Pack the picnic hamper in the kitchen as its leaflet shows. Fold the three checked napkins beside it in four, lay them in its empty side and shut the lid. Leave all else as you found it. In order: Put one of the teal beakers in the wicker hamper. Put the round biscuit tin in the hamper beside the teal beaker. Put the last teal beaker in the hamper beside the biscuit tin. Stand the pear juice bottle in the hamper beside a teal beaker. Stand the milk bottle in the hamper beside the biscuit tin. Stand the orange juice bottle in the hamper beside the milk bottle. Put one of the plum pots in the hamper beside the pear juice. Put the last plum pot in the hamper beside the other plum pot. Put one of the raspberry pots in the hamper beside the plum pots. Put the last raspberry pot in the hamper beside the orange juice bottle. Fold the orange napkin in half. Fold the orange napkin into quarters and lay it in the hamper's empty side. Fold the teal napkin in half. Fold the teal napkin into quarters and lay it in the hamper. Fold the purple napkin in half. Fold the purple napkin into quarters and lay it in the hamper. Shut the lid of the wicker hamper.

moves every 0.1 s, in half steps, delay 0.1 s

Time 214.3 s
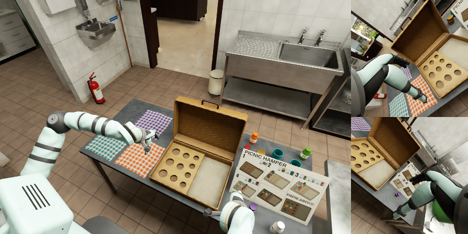C545 R548678309500600500546500589081t513490603i518589604m503590605e519633218 L470678382500600500454500411081t513510603i518411604m503411605e381629376

B500435500
B500436500
B500438500
B500440500
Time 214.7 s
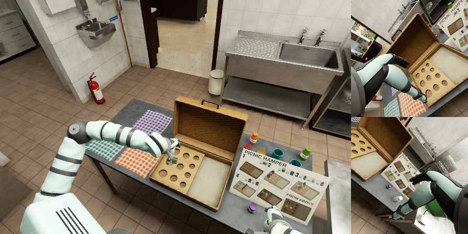C545 R574678296500600500546500589081t513490603i518589604m503590605e545633205 L495678368500600500454500411081t513510603i518411604m503411605e407629363

B500443500
B500445499
B500448499
B500451500
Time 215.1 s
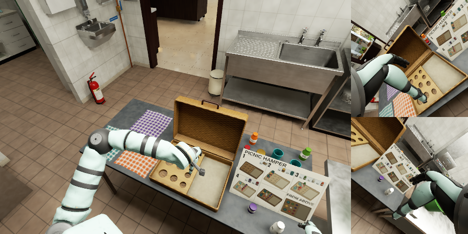C545 R596678284500600500546500589081t513490603i518589604m503590605e568633193 L518678357500600500454500411081t513510603i518411604m503411605e430629351

B500454500
B500456500
B500460500
B500464500
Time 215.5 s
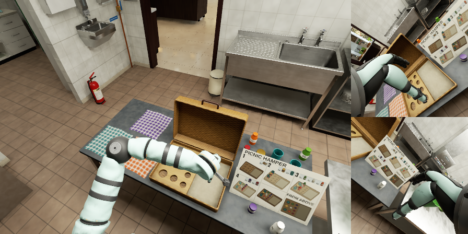C545 R614678275500600500546500589081t513490603i518589604m503590605e586633183 L536678347500600500454500411081t513510603i518411604m503411605e449629342

B500467500
B500471500
B500475500
B500479500
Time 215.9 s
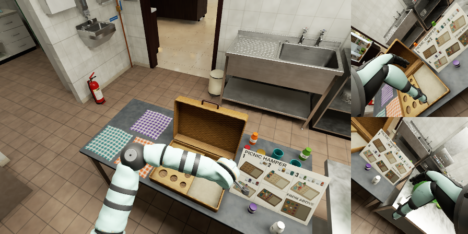C545 R626678269500600500546500589081t513490603i518589604m503590605e600633176 L548678341500600500454500411081t513510603i518411604m503411605e462629335

B500483500
B500487500
B500490500
B500494500
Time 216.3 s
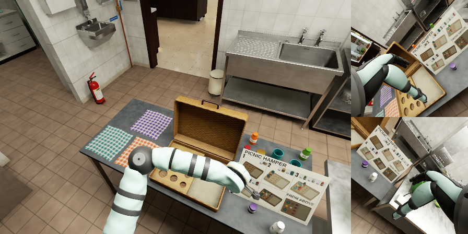C545 R633678265500600500546500589081t513490603i518589604m503590605e607633173 L555678338500600500454500411081t513510603i518411604m503411605e469629331

hold
hold
hold
hold
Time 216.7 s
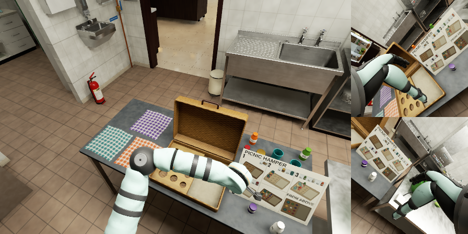C545 R634678265500600500546500589081t513490603i518589604m503590605e608633172 L556678337500600500454500411081t513510603i518411604m503411605e470629330

hold
hold
hold
R491498505503502503500
